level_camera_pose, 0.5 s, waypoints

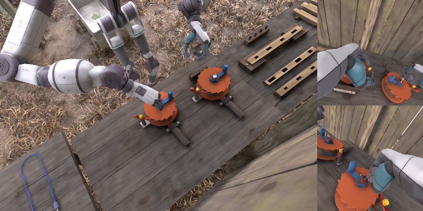R -89 779 404, 28 96 -2, 79 -25 -56, 0, tips 29 54 100, 26 60 154, 8 54 93. L 76 698 598, -44 66 -62, -81 1 58, 12, tips 24 -35 134, 26 -80 135, 9 -54 93. Base. Camera 910, -10 88 46, 99 11 0
R478695351528596498579475444000t500500500i500500500m500500500 L519674399456566438419501558012t500500500i500500500m500500500 B500500500

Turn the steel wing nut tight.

R472695355528596498579475444000t500501500i500499500m500500501 L519674400t500501500
